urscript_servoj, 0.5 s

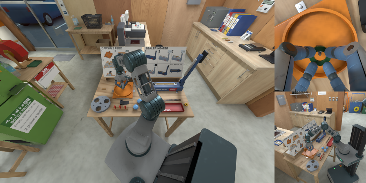R joints 79 -61 34 92 0 54 -77, 496 -299 86, 0 0 -100, 53 85 0, 28, tips 0 -26 157, 25 0 156, 0 21 157, -21 0 157. Torso joints 578. Base. Head -52 50. Camera -12 103 746, 40 -50 -77, -78 -62 0
servoj([1.3853, -1.0627, 0.5921, 1.6117, 0.0027, 0.9417, -1.3410])
rq_move(211)
set_thumb([0.000, -0.026, 0.157])
set_index([0.025, 0.000, 0.156])
set_middle([0.000, 0.021, 0.157])
set_ring([-0.021, 0.000, 0.157])
set_torso([0.578])
set_base([0.000, 0.000, 0.0000])
set_head([-0.9020, 0.8736])

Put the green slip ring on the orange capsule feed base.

servoj([1.4187, -1.1014, 0.6746, 1.6022, 0.0024, 0.8673, -1.3351])
rq_move(234)
set_thumb([0.000, -0.024, 0.156])
set_index([0.023, 0.000, 0.155])
set_middle([0.000, 0.017, 0.155])
set_ring([-0.018, 0.000, 0.155])
set_base([0.000, 0.000, 0.0002])
set_head([-0.8994, 0.8731])
